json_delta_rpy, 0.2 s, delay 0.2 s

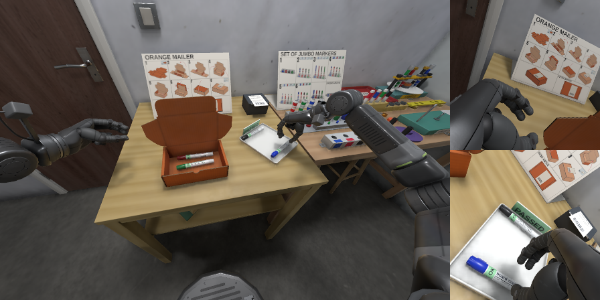R 560 -376 872, 1 1 -100, 86 51 1, 29, tips 15 25 125, 24 69 125, 6 69 126, -10 40 66, -21 40 59. L 578 206 957, 24 -85 -47, -96 -28 0, 25, tips 14 -27 124, 24 -67 126, 6 -67 125, -10 -41 66, -21 -39 60. Base. Head -12 36. Camera 160 -19 1266, 68 -17 -72, -21 -98 3

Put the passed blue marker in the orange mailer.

{"right": {"position": {"x": -0.1, "y": 0.0, "z": -14.8}}, "left": {"grip": 0.25}}
